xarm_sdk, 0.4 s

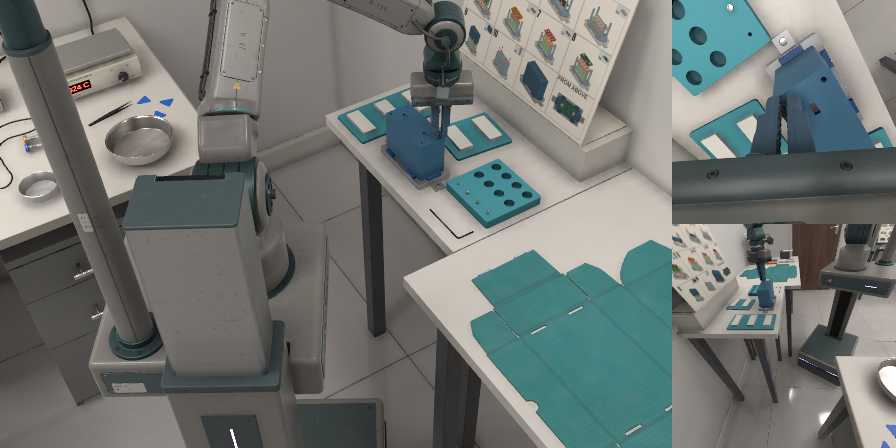R 403 -340 915, 0 1 -100, -2 100 1, 5. Base. Camera -835 -232 1899, 71 6 -70, 2 -100 -6
arm.set_servo_cartesian([402.7, -339.8, 915.4, 179.6, 0.2, -178.9])
arm.set_gripper_position(41)
base.move(0.0, 0.0, 0.0)

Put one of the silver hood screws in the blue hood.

arm.set_servo_cartesian([402.4, -340.5, 915.3, 179.8, 0.1, -230.2])
arm.set_gripper_position(0)
